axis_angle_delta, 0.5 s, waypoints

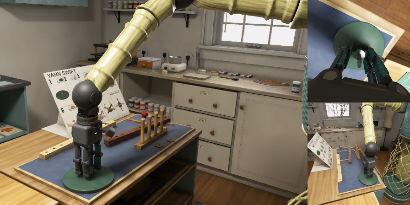R 784 102 58, 1 0 -100, 18 98 0, 41. Base. Camera 377 867 525, 25 -93 -28, -96 -27 4

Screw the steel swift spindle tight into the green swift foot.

position: 0.0 0.0 0.0; rotation: -0.01 -0.01 1.00 4.2; gripper: 2.1
base: 0.0 0.0 0.0
